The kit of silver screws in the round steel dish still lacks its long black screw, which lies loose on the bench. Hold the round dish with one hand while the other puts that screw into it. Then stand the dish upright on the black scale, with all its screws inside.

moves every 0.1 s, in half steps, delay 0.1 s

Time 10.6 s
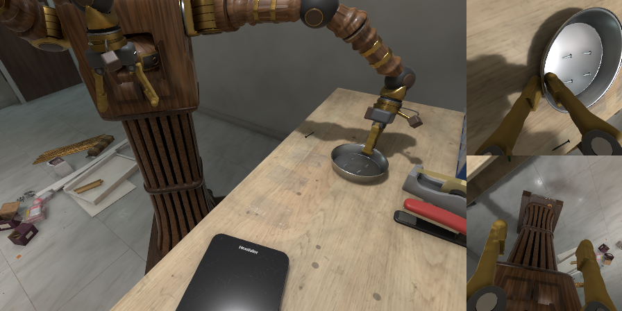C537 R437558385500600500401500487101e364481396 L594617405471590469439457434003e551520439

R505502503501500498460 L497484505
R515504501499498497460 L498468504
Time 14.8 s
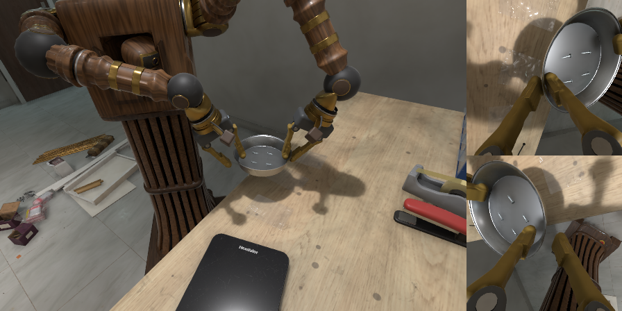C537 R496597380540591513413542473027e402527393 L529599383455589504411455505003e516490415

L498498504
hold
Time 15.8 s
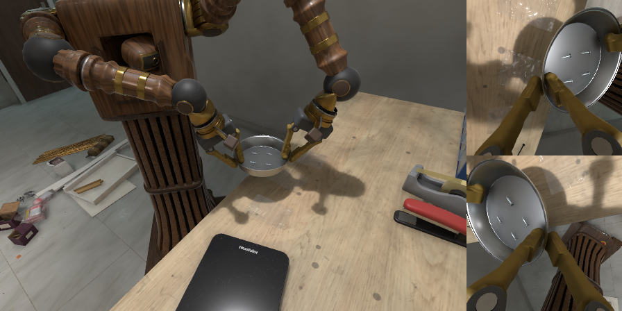C537 R497598380540591513413542473004e403528393 L528599383455589504411455505003e516490415

hold
hold
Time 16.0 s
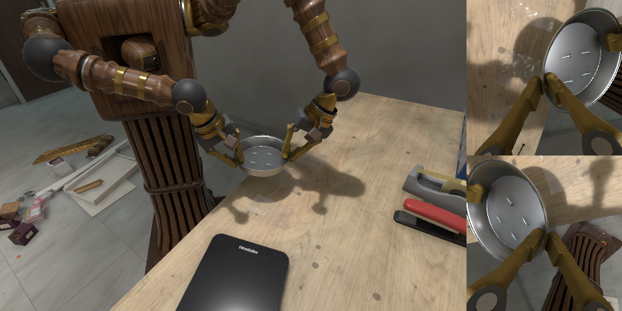C537 R497598380540591513413542473004e403528393 L528599383455589504411455505003e516490415

L503498504498498499522
hold
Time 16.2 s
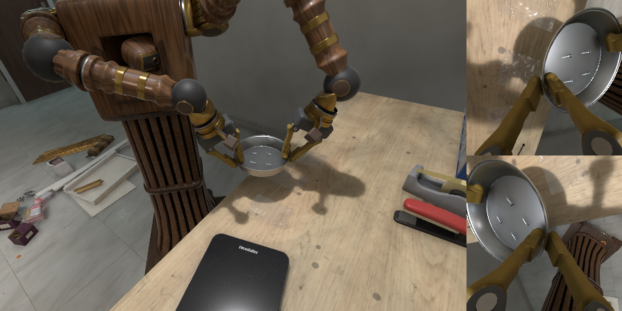C537 R497599380540591513413542473004e403528393 L529599383455589504411455505005e516490415

hold
L500498504500500500500
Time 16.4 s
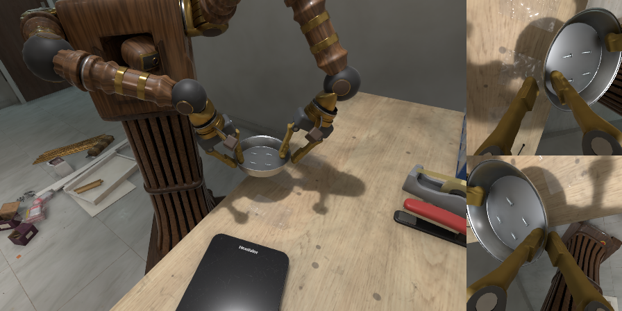C537 R497599380540591513413542473004e403528393 L529599383456590503411455505028e516490415

hold
hold
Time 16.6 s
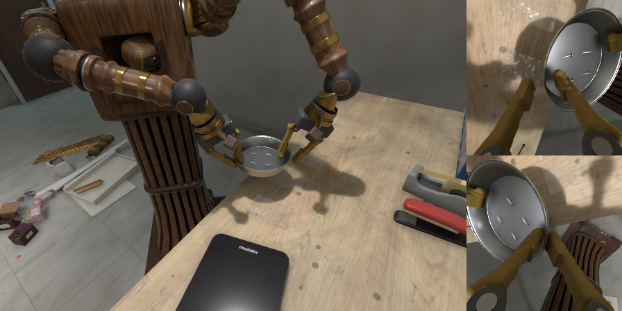C537 R497599380540591513413542473004e403528393 L529599383455589504411455505028e516490415

hold
hold
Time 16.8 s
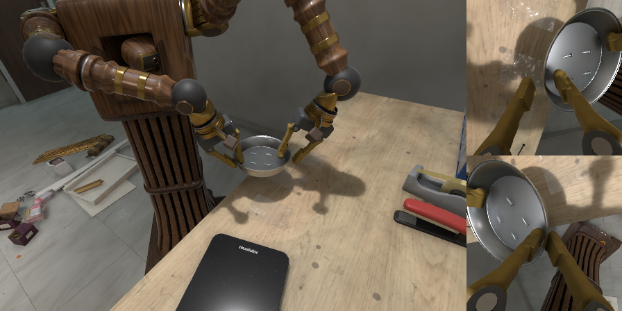C537 R497599380540591513413542473004e403528393 L529599383455589504411455505028e516490415

L503492504
L507482504
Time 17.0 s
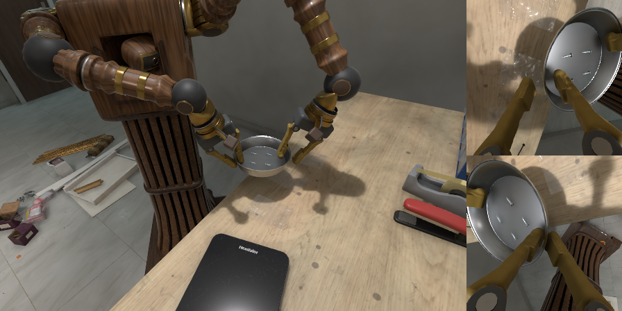C537 R497599380540591513413542473004e403528393 L529599383455589504411455505028e516490415

L517462507
L532442512501502498500
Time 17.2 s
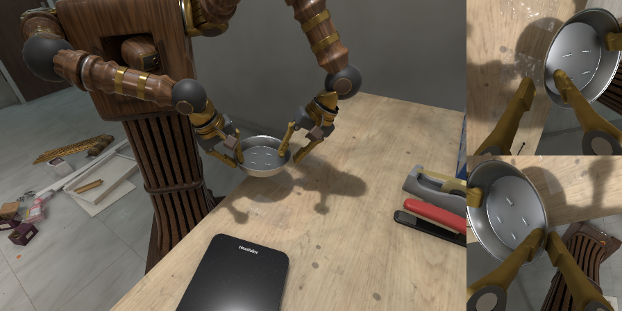C537 R497599380540591513413542473004e403528393 L530597383455589504411455505028e516488416

L540440532499510493500
L540460557500522487500
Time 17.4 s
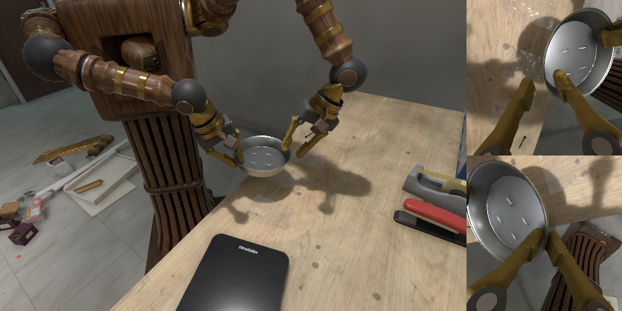C537 R497599380540591513413542473004e403528393 L533592384456590504410456506028e516485418

L533486583500532479500e485488499
L529506599499538477500e481490497
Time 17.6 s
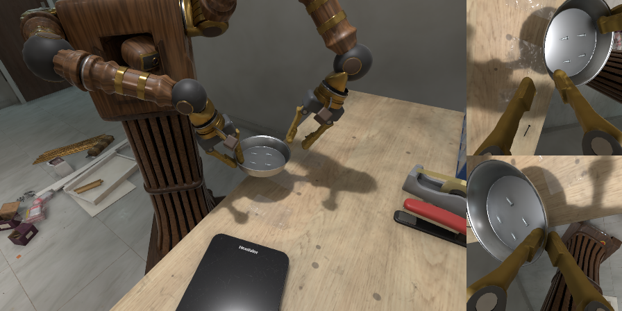C537 R497599380540591513413542473004e403528393 L536590390461592507409461513028e515482420

Re510512507 L530514606500540475500
L530518611500540475500
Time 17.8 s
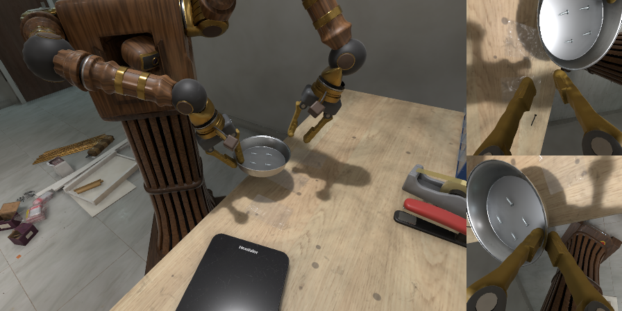C537 R496599380540591513413542473004e403528393 L538591398469594511409467524028e514480422

L531520609500540475500
L531524609498542474500
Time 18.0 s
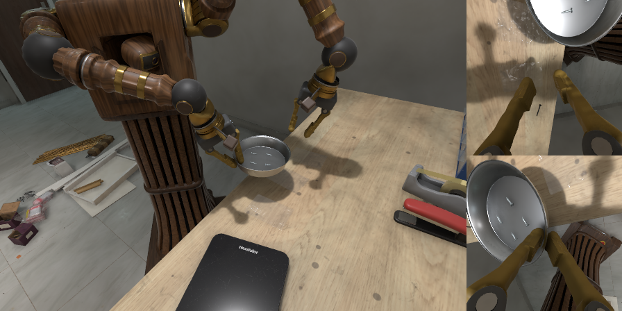C537 R497599380540591513413542473004e403527393 L541593407477596513410473534028e514477424

L532528603498542474500
L536534598501542473500
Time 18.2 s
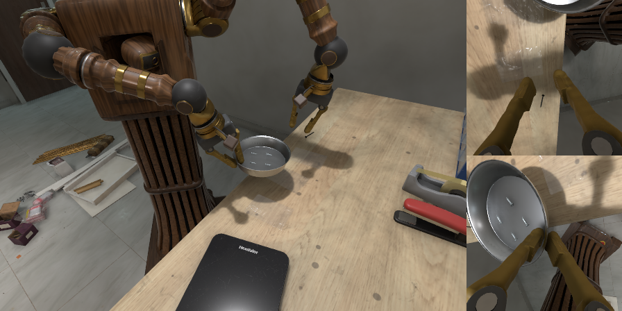C537 R497599380540591513413542473004e403527393 L544595415485598515413480545028e515475426

L537540592501540473500
L541548585501540473500
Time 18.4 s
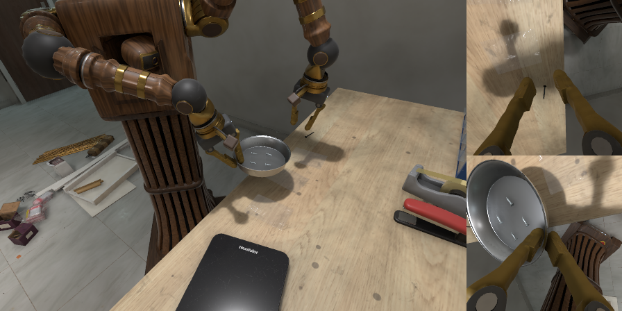C537 R497599380540591513413542473004e403527393 L547598422494599516417486555028e517475427

L543554577500538475500
L544556566499538477500
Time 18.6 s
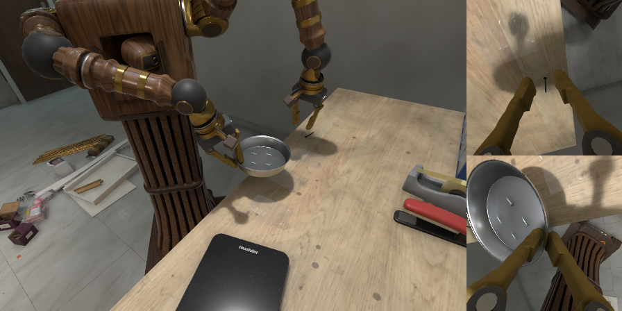C537 R497599380540591513413542473004e403527393 L550603428503599516423492564028e521477428

L537550554500532479500
L530540538499524484500
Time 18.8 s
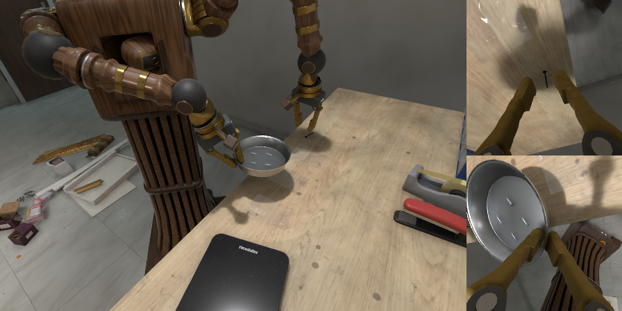C537 R497599380540591513413542473004e403527393 L553608433510598515430497571028e525481429

L519524524499514488500
L510512515
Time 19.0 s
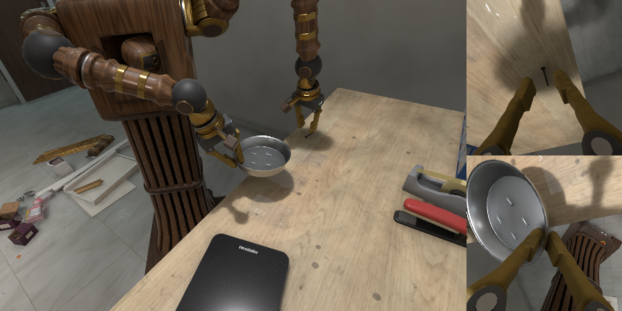C537 R497599380540591513413542473004e403527393 L555610435514598514434499575028e528483429

hold
hold
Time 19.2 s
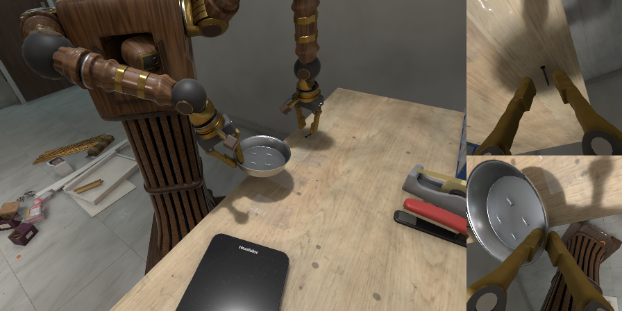C537 R497599380540591513413542473004e403527393 L556611436516598514434500575028e528484429

hold
hold
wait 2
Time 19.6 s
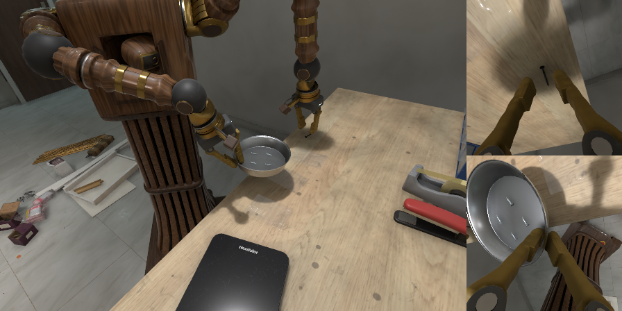C537 R497599380540591513413542473004e403527393 L556611436516598514434500575028e528484429

L502498505
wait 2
L503504506500500500489
L503512506
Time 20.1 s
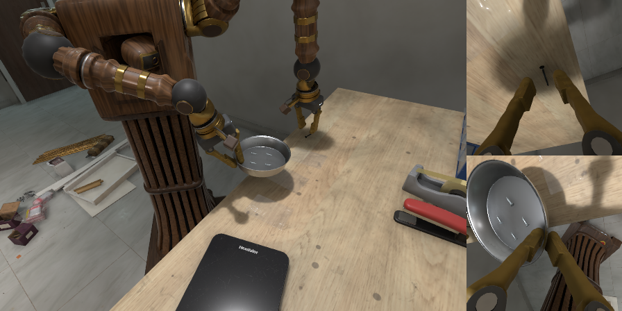C537 R497599380540591513413542473004e403527393 L556611436516598514434500575028e528484429

L503522506
L503528506
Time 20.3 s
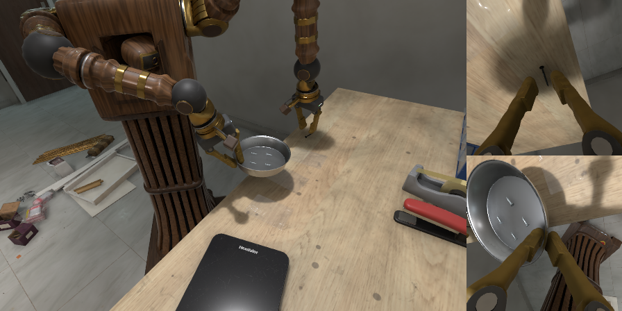C537 R497599380540591513413542473004e403527393 L556612436516598514434500575017e529485429

L503528506
L502528505
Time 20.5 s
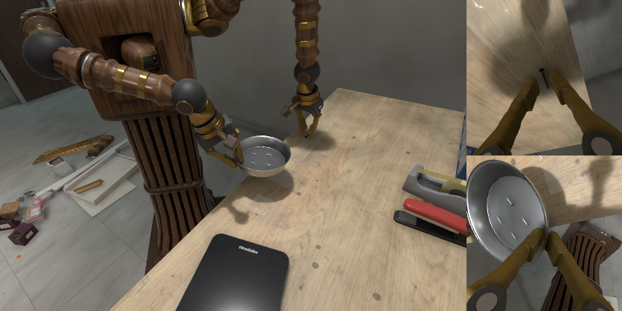C537 R497599380540591513413542473004e403527393 L556615436516598514434500575017e531488428

L500524504
L500520504
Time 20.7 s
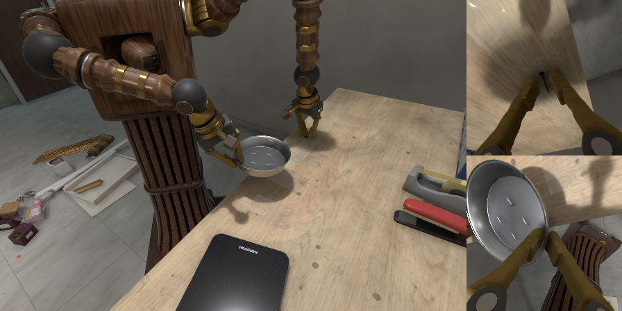C537 R497599380540591513413542473004e403527393 L556617436516598514434500575017e532490428

L501512503
hold
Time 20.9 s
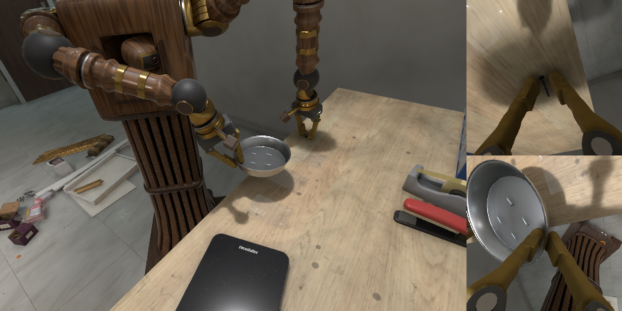C537 R497599380540591513413542473004e403527393 L556619436516598514434500575017e532491427

hold
hold
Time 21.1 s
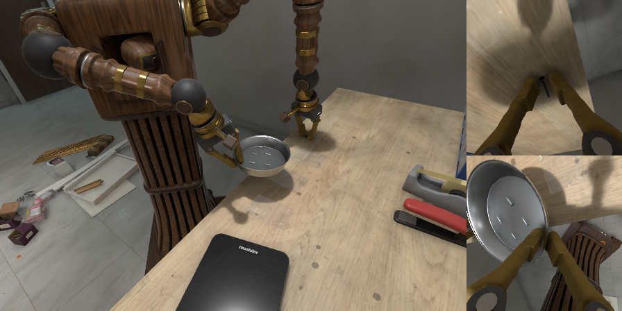C537 R496598380540591513413542473004e403527393 L556619436516598514434500575017e532491427

L502506505500500500492
L502506505500500500492
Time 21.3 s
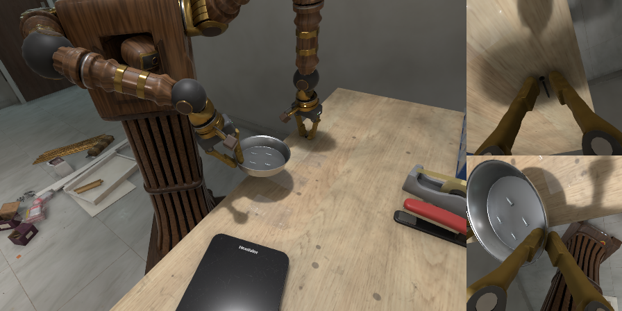C537 R496599380540591513413542473004e403527393 L556619436516598514434500575016e532491427

L502506505500500500492
L498500499500500500500
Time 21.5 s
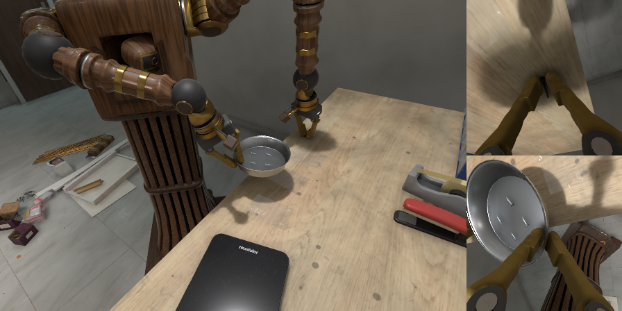C537 R496599380540591513413542473004e403527393 L556619437516598513434500575007e533491428

R497498505 L498500499
hold
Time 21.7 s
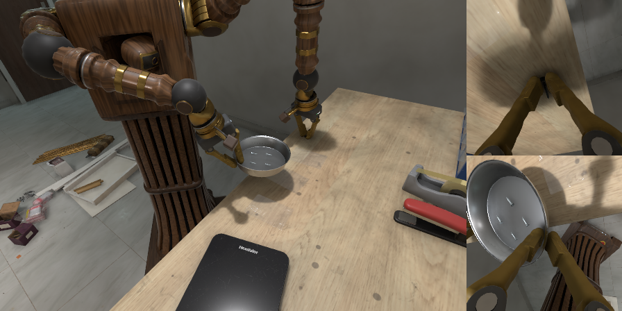C537 R497599380540591513413542473004e403527393 L556619436516598514434500575006e532491427

hold
L501500503500500500503
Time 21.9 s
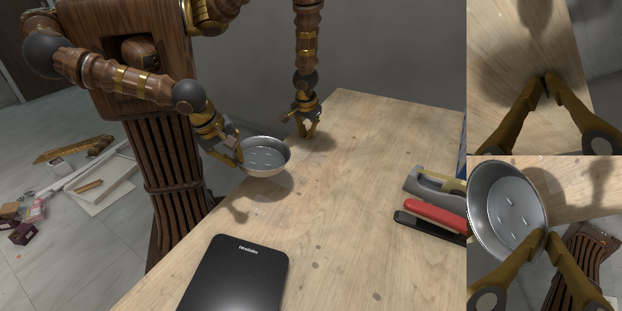C537 R496599380540591513413542473004e403527393 L556619436516598514434500575006e532491427

L501496503500500500497
L501486503
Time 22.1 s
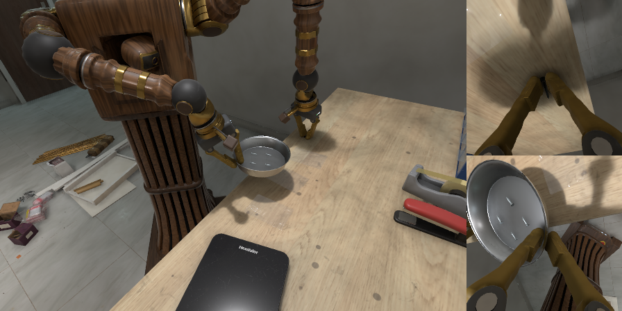C537 R496599380540591513413542473004e403527393 L556619436515598514434500575006e532491427

R498496504 L501472503
L497456501500494500500
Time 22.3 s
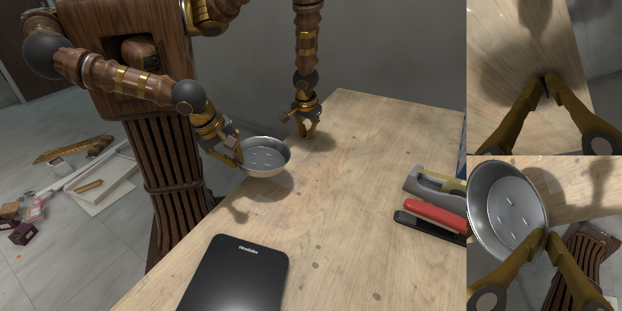C537 R497599380540591513413542473004e403527393 L556618436515598514434500575005e531489427

R497494505498500499500 L492446494500488500500
R500494504497500496500 L486440484500474500500
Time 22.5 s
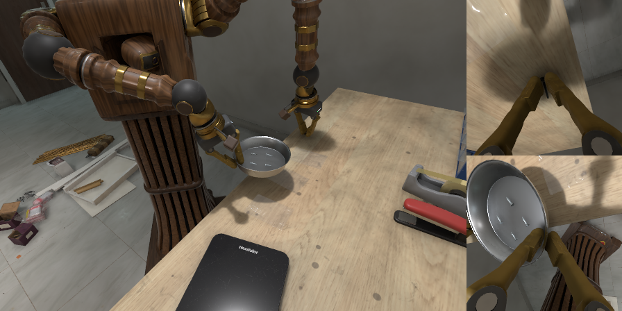C537 R497599380540591513413542473004e403527393 L555614436515598514432500574005e529486428

L480436474500464500500
L474434468500456500500
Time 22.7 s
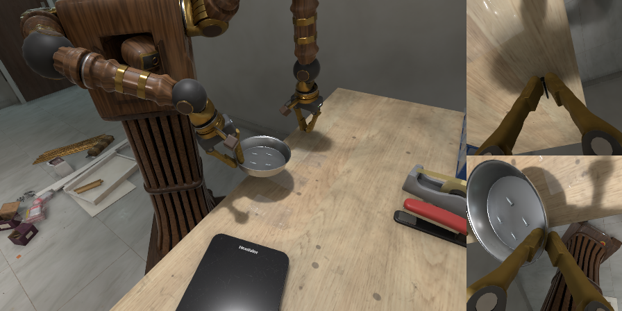C537 R497599380541590512414543473004e403527393 L554609433514598515426500567005e524482427

R498496504497498496500 L470432466500452500500
L470434464500450500500
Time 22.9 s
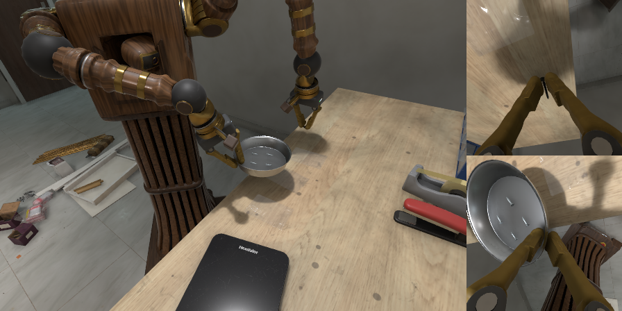C537 R497599380541590512414543473004e403527393 L551603430512598517418500557005e518478426

R500494504 L469436461500450500500
L466442457500450500500
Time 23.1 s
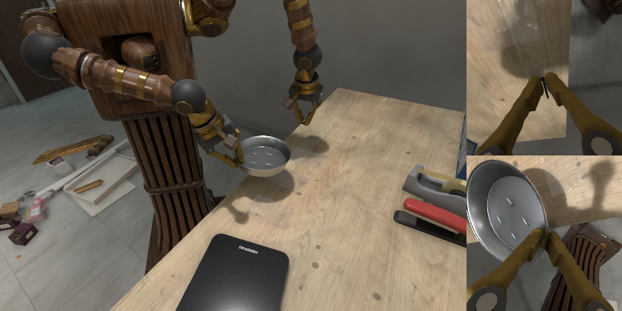C537 R497599380542590512414543472004e403527393 L549598427509598518411500545005e512475424

L465448454500452500500e406506450
R498496504 L462454453500452500500
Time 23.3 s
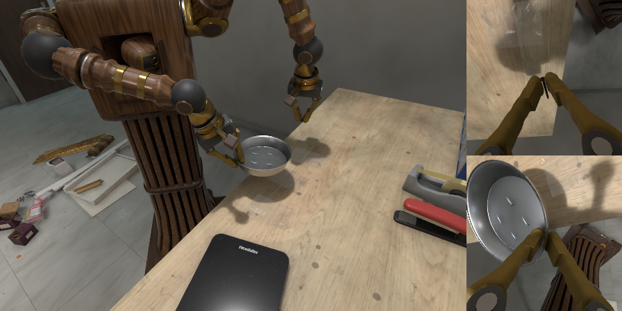C537 R497598380542590512415543472004e403527393 L546594423507598520405500532005e505473422

L461460450500452500500
L458466446499450502500
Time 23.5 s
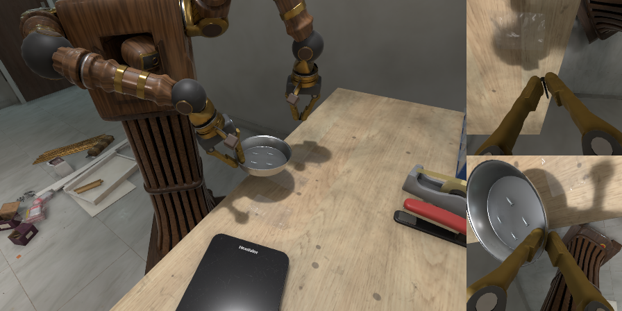C537 R497598379542590512415543472004e403527393 L543590419504598520402500519005e498473420

L457472444499450502500
L454478442499450502500
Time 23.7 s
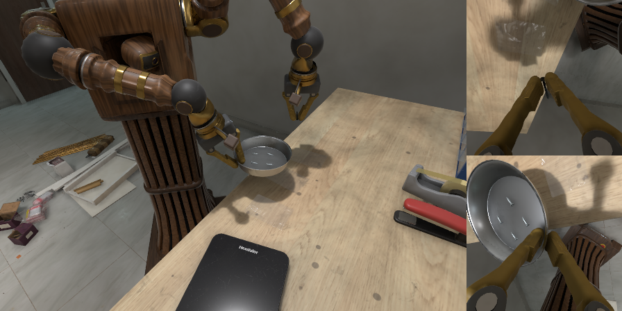C537 R497598379542590512415543472004e403527393 L539588414501598521400500505005e493474418

L453482439500450500500
L450486437500452500500
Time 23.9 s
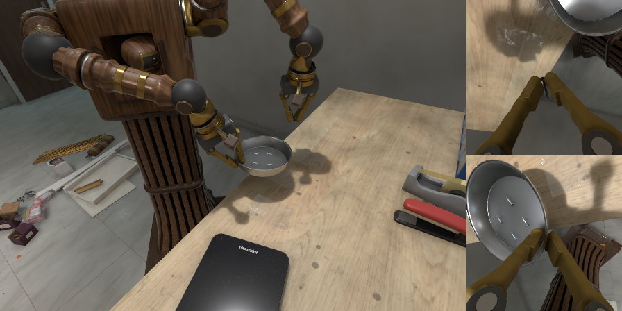C537 R497598379542590512415543472004e403527393 L535586409498598521400500491005e488475416

L450488437500452500500
L450488437499452502500e454546462
